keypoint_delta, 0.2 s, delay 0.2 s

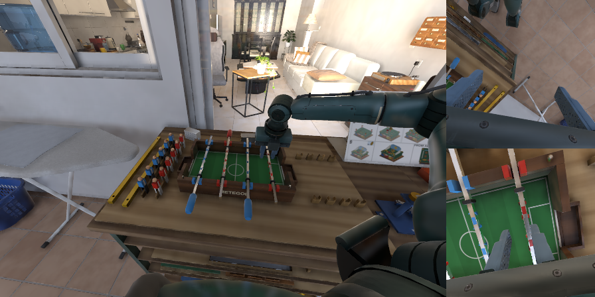R 166 391 465, 2 98 20, 99 0 -11, 30. L -304 89 47, 0 100 0, -93 0 -38, 110. Base. Head -22 38. Camera 483, 0 61 79, 100 0 0

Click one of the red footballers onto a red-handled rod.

R417478475500500502500500502 L500500500 B500500500 E501500
